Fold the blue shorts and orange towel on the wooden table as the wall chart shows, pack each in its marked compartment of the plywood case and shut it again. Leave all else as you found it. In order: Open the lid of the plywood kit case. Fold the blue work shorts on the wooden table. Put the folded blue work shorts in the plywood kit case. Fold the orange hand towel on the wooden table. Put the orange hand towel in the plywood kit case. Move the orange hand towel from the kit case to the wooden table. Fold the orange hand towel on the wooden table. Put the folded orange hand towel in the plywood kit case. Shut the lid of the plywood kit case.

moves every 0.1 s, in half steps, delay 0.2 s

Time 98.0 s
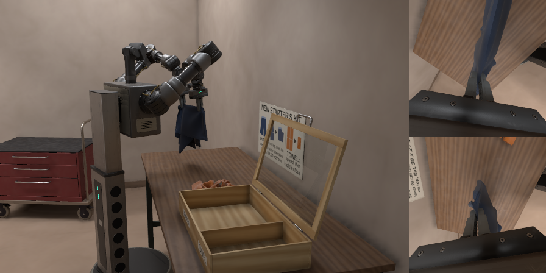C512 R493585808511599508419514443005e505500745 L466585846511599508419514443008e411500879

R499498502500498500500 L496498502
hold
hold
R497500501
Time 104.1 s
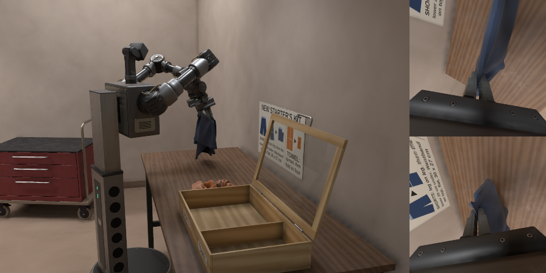C512 R509603818536593512412538471005e504511760 L495603863535593512412537471007e423517887

R495550433499508502500 L509550438498508499500e540524474
R492552438500508500500 L504550442498508499500
R484552443498508499500e516522499 L493552447500508500500
R476556447e512526508 L484554450
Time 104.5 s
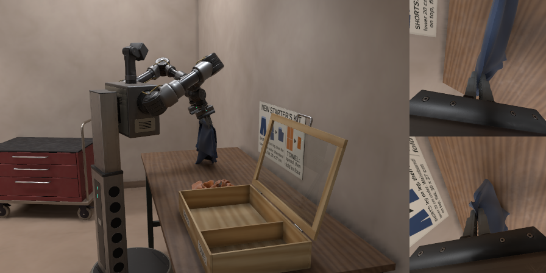C512 R509613806536593510411537476005e509515756 L497613852536593510411537475007e430521883

R469558454e509532518 L473558455
R464562458500502500500e508542527 L465562456500502500500
R461564458e501542537 L460564460
R457564460 L457564463
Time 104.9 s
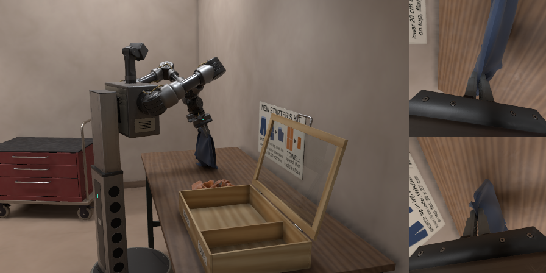C512 R504624796537593509410538478005e512520757 L493624842536593509410537478007e437527879

R453562465 L454562468
R452560471 L450562470
R447562475 L448562474
R445562477 L445560477
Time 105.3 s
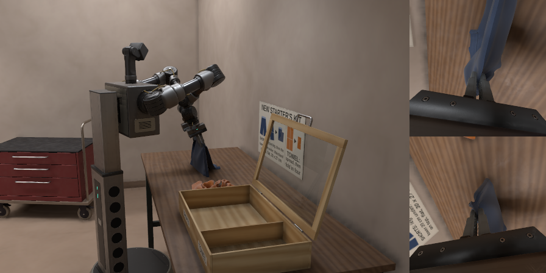C512 R496637789537593509410538479005e511530766 L484637835536593509410537478007e442535876

R443562477e445550583 L443560477e523546482
R444558479e432546584 L444560479e524550475
R449552479e434550574 L449556479e523548474
R452550481499498502500e428540569 L454548483e518548474
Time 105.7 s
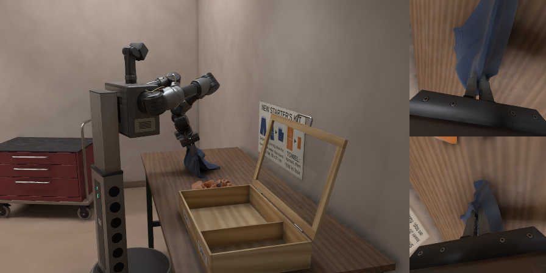C512 R485649784537593509410538479005e504542780 L474649830536593509410537478007e446545873

R466540486e405498571 L456546482e517546473
R483522493e425480548 L452552481
L454550483e512566479
L470530487e507548490
